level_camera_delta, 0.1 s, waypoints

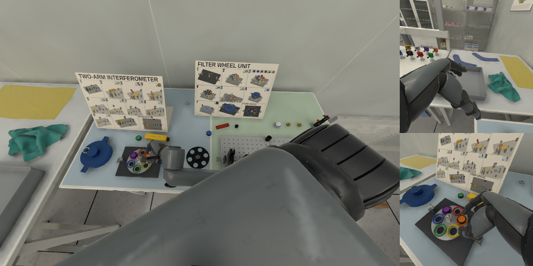R -233 594 214, -56 80 -21, -22 10 97, 19, tips 17 22 123, 26 70 125, 6 44 70, -13 41 62. L -657 351 16, -20 77 61, 95 0 32, 96, tips 17 13 122, 29 -106 123, 6 -107 125, -18 -107 121. Base. Head -28 60. Camera 673, 0 87 49, 100 0 0

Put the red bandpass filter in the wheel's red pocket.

R593504429498479501500t500500500i500500501m500500505r500499504 L502498500501501501500 B500500500 E501500
